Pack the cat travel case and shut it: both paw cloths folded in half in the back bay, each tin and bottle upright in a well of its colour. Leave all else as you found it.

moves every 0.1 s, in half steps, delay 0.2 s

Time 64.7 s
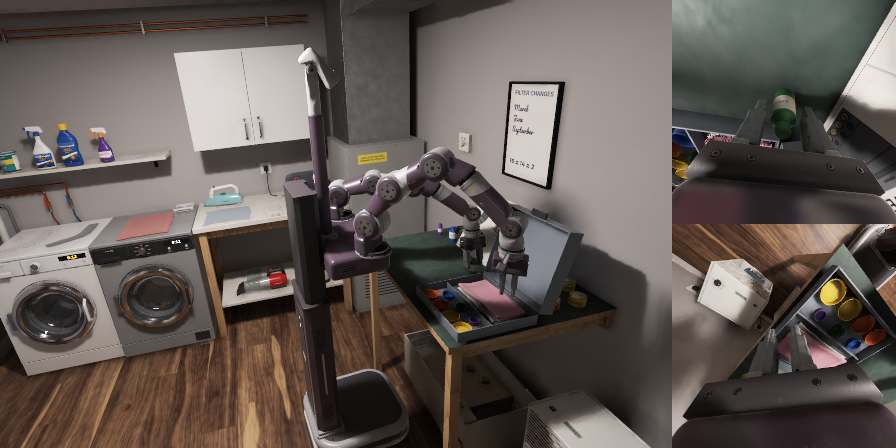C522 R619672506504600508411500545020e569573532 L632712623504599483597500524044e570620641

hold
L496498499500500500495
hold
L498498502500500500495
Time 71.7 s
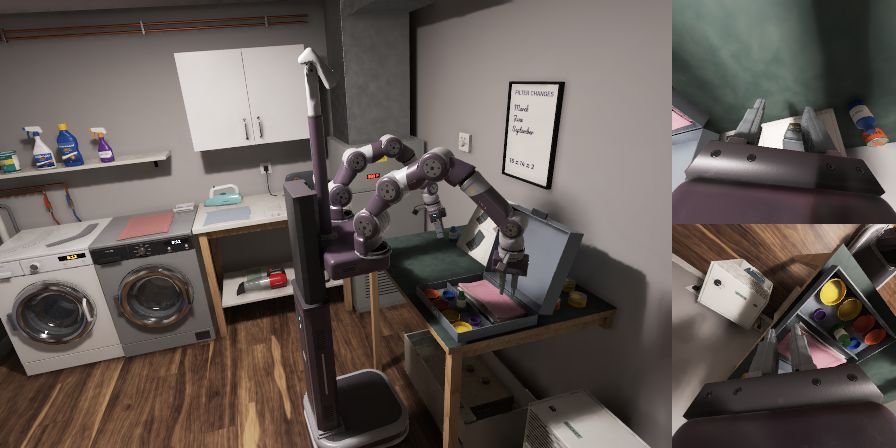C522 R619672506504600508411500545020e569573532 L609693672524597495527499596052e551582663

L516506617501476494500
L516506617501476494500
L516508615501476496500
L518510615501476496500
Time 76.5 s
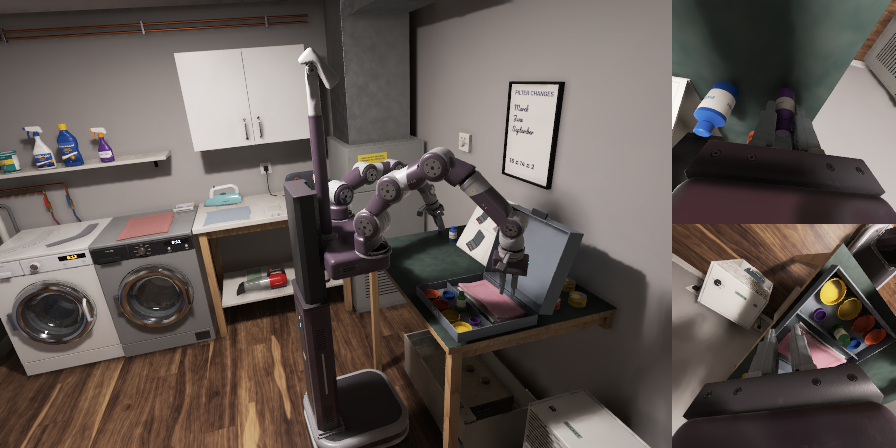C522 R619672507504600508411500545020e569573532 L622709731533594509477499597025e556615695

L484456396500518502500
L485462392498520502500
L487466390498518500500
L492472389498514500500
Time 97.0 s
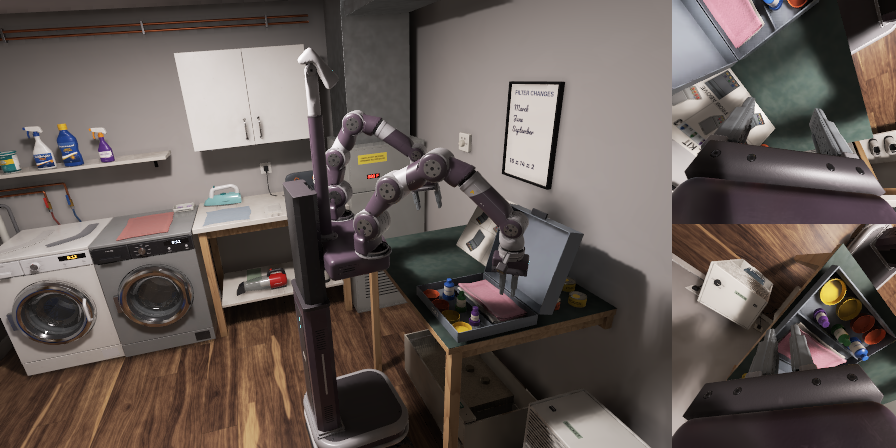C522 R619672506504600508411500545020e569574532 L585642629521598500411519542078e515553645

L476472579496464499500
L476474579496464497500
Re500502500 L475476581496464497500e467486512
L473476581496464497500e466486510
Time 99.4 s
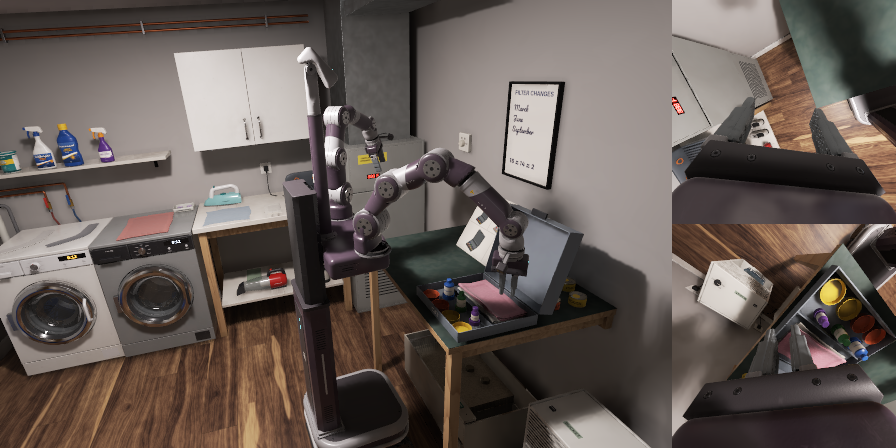C522 R619672507504600508411500545020e569574532 L545620732525593526471533410078e496548658

L462492578505462495500
L460492578507464495500
L460492576507464495500
L463494571507464495500
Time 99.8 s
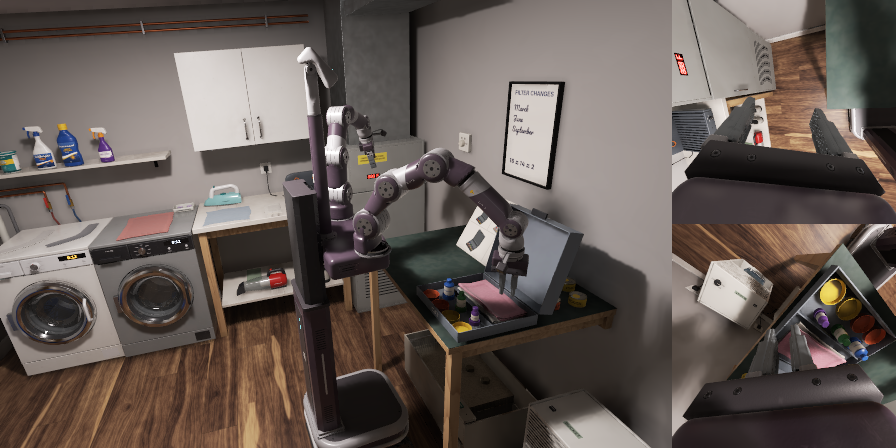C522 R619672507504600508411500545020e569574532 L537619749521591534498536407078e498549666

L467494561507468495500
L476496540505480497500
L488498520502490500500
hold
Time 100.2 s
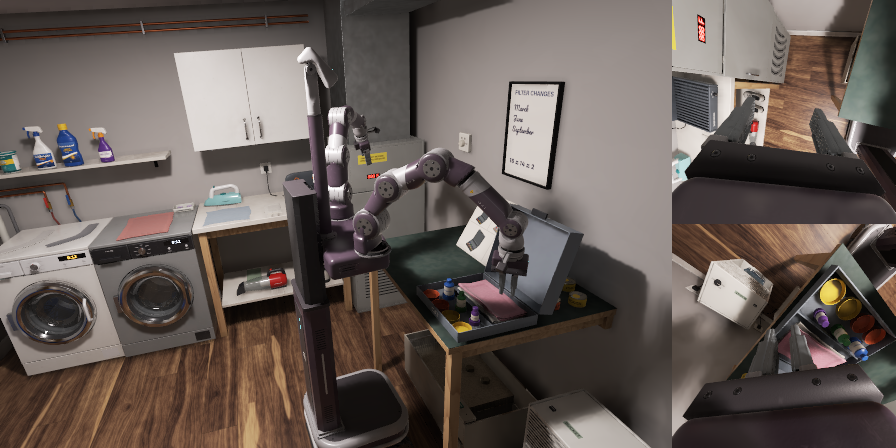C522 R619672507504600508411500545020e569574532 L530617762515589542522538410078e500551673

hold
hold
hold
B501500496
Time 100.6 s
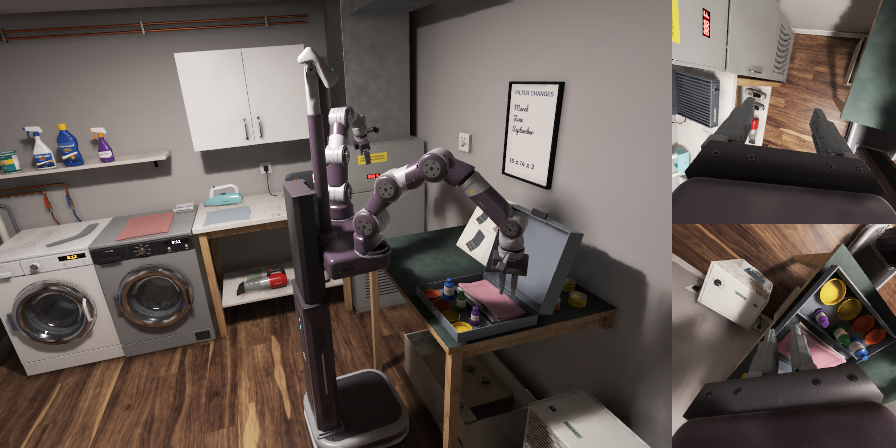C522 R619672507504600508411500545020e569574532 L529617764514589543524539411078e500551674

B502501488
B504501479
B506501470
B507501462
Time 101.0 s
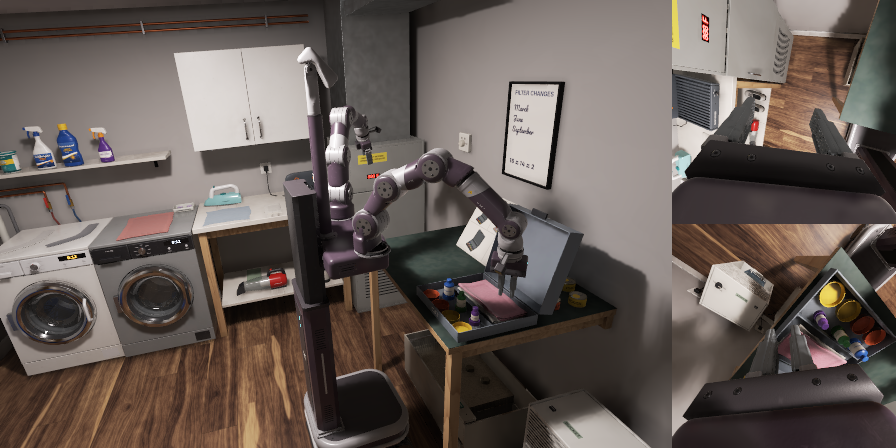C522 R618672505504600508412500547020e569574531 L532617763514589543522539411078e501551674

B509502454
B510502446
B511502440
B512502435
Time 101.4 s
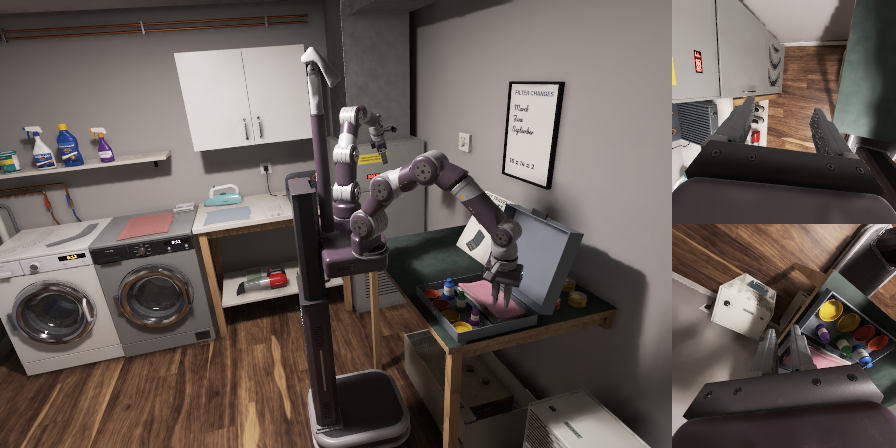C522 R607672491505600507418500558020e563574525 L556617759520589541511539409078e512551674

B514502429
B515502425
B515503421
B515503419
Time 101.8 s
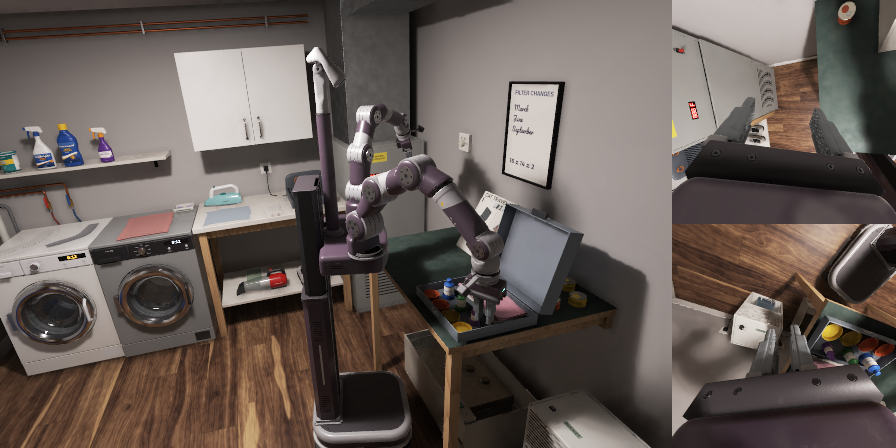C522 R591672475506600506430500571020e552574515 L586617747526589536495539408078e530551672

B516502418
B516502417
B515502417
B515503419
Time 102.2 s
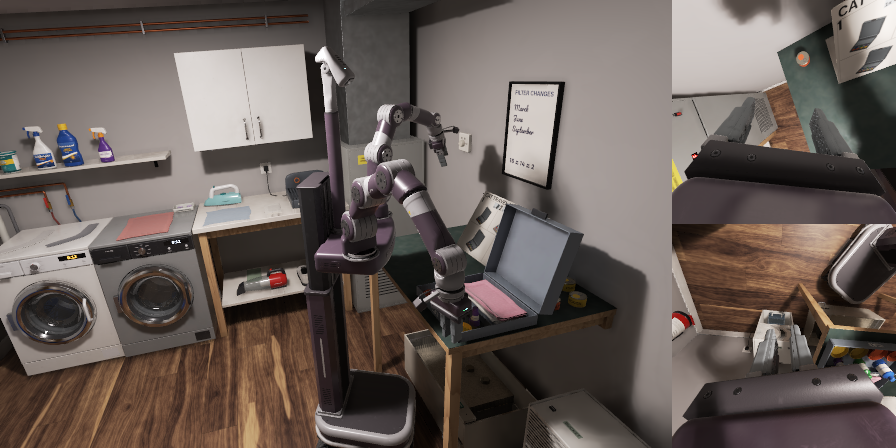C522 R564672458508600504449500586020e535574506 L624617724534589529473539412078e552551663

B515503422
B515502425
B514502429
B512502435
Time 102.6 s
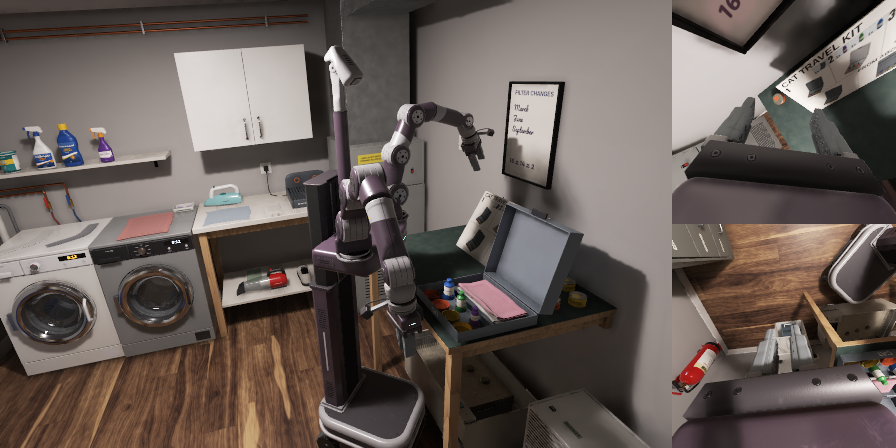C522 R529672447509600502474500596020e517574502 L659617686541589519450539423078e571551650

B511502440
B510502446
B509502453
B507501462
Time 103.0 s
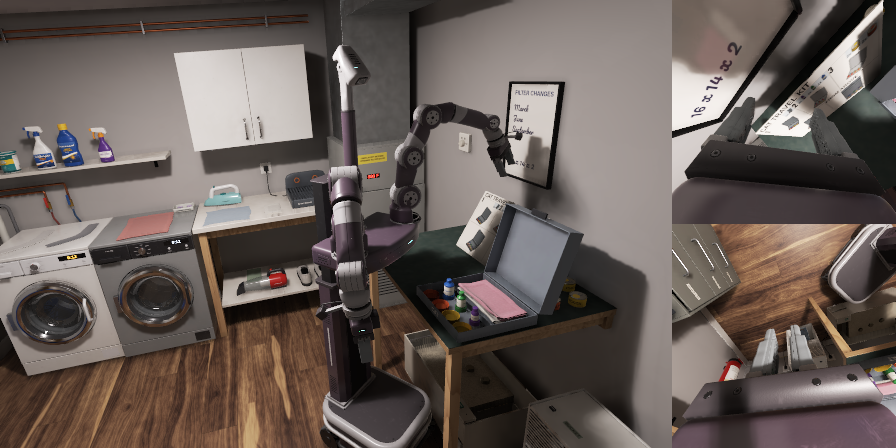C522 R503672445509600501493500600020e501574501 L677617655544589511436539434078e584551636

B506501470
B504501478
B502501487
hold
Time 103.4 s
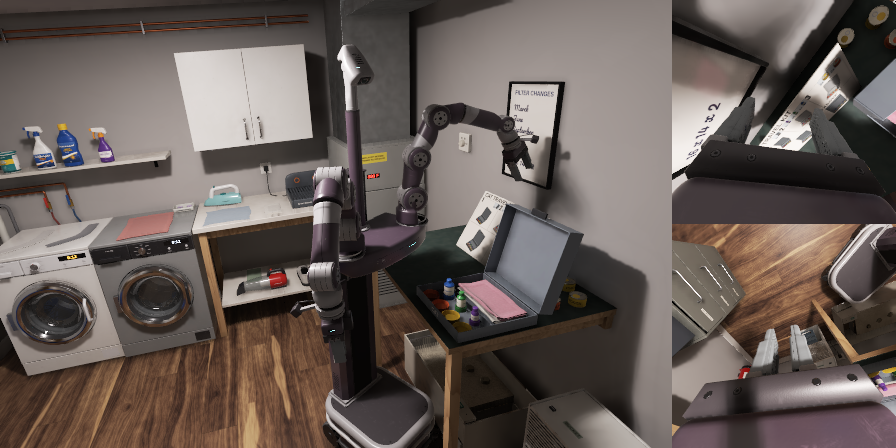C522 R489672446509600500504500600020e492574502 L684617636545589506429539441078e590551626

hold
hold
hold
hold
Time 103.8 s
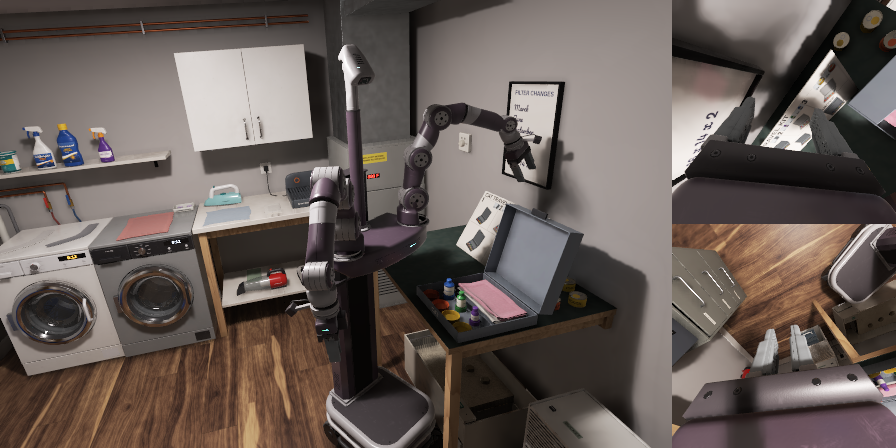C522 R487672447509600499505500600020e490574503 L685617634545589505429539442078e591551624

E510502
E533506
E565511
E598517
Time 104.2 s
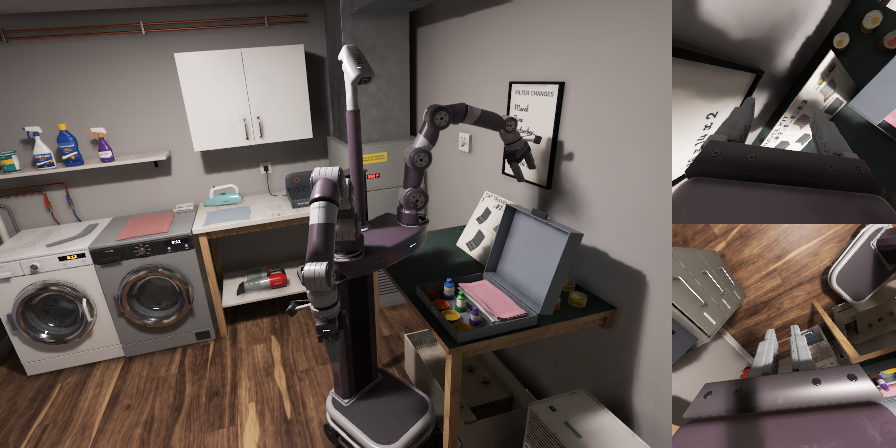C522 R487672447509600499505500600020e490574503 L685617634545589505429539442078e591551624

E625522
E643525
E650526
E645525
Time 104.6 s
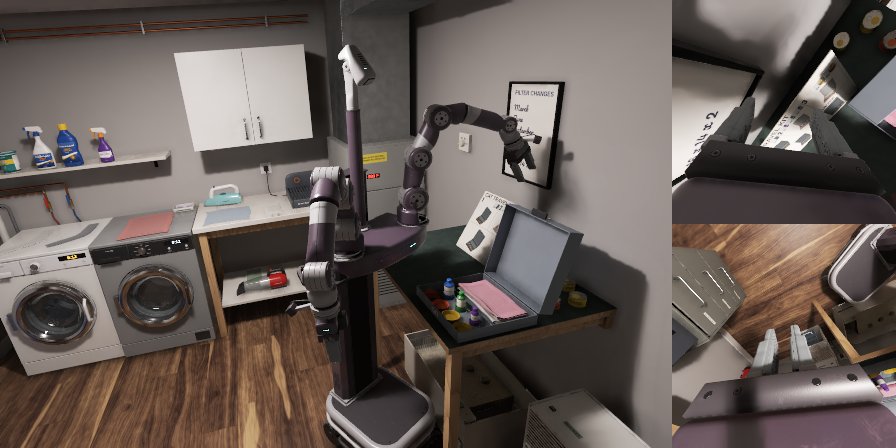C522 R487672447509600499505500600020e490574503 L685617634545589505429539442078e591551624

E629523
E603518
E568512
hold
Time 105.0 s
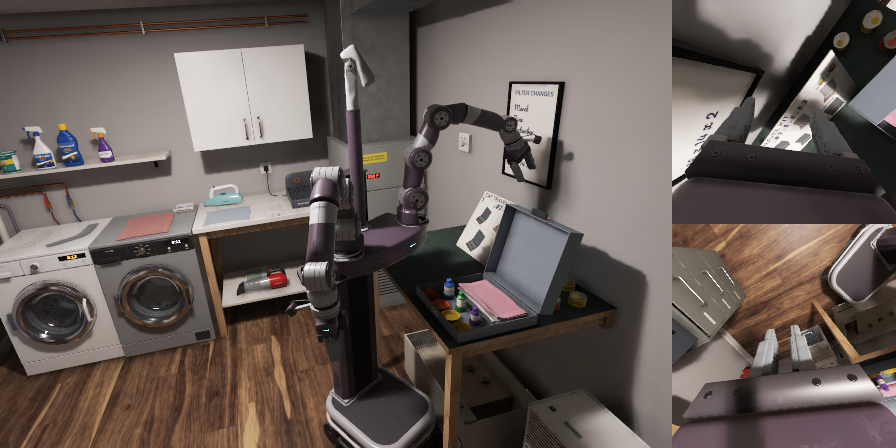C522 R487672447509600499505500600020e490574503 L685617634545589505429539442078e591551624

hold
hold
hold
hold
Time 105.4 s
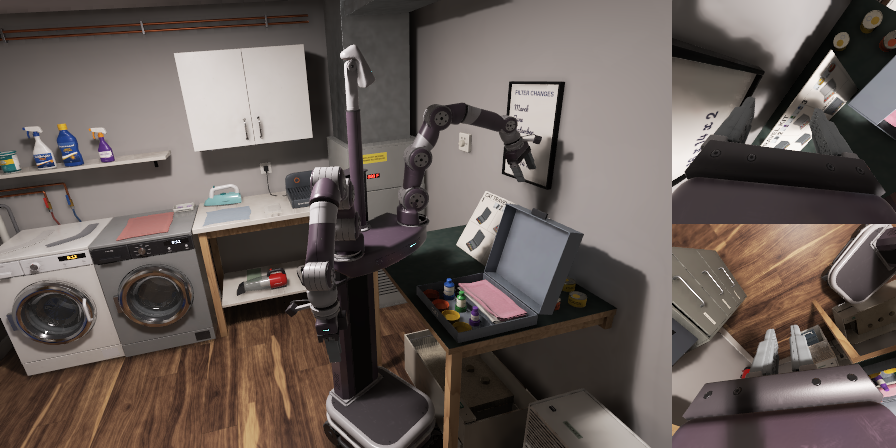C522 R487672447509600499505500600020e490574503 L685617634545589505429539442078e591551624

hold
Re500508506 L496502507e496514501
L481516532501508504500
L466530561504514509500
L455542579506518510500
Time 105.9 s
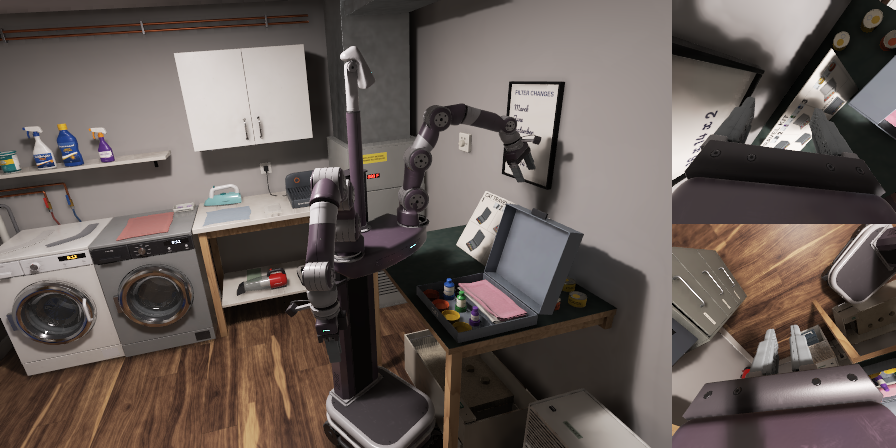C522 R487672447509600500505500600020e490574503 L684618635544589505428539443078e591552624

L451550587505520512500
L451552589505520512500
L451552589507520512500
L452552589507522512500
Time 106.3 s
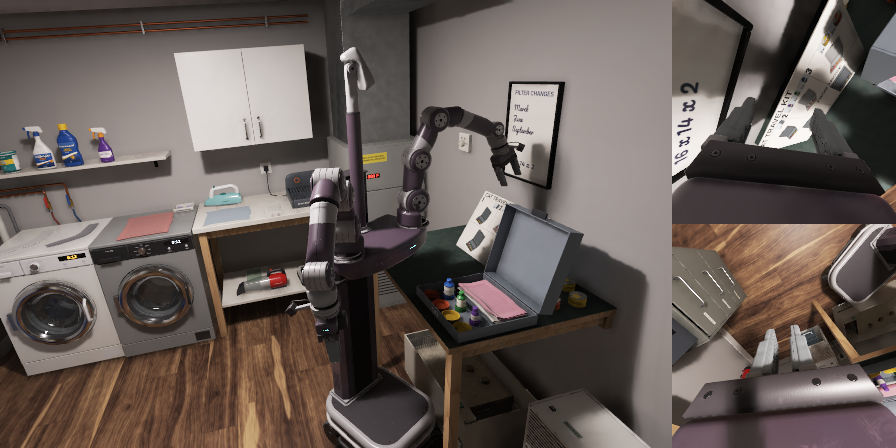C522 R487672447509600499505500600020e490575504 L675627652538592502418535455078e590553628

L454550591507524514500
L456548592509526515500
L457546594511528515500
L457546596511530515500
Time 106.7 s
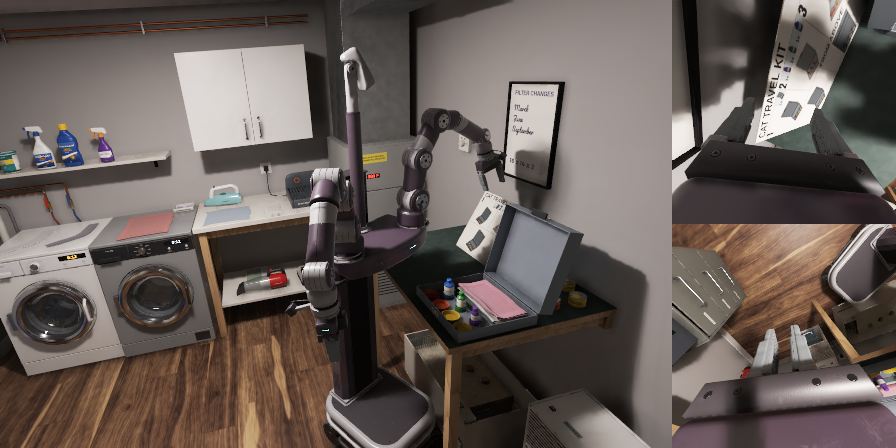C522 R487672447509600500505500600020e490575503 L666637668531595500410529469078e592556636

L461546597511530515500
L463548598511530513500
L467550597511532513500
L472556594513534514500
